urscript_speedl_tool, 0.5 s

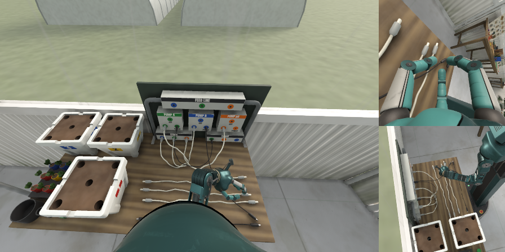R 233 664 187, 78 55 -29, -6 -40 -92, 24, tips 0 -20 153, 18 10 152, -18 10 153. Base. Camera 1519, 0 74 67, 100 0 0

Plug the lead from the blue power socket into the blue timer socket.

speedl(in_tool([-0.040, 0.052, 0.110, -0.42, -0.34, 0.33]), a=5)
rq_move(212)
set_thumb([0.000, 0.000, 0.000])
set_index([0.000, 0.000, 0.000])
set_middle([0.000, 0.000, 0.000])
set_base([0.000, 0.000, 0.000])
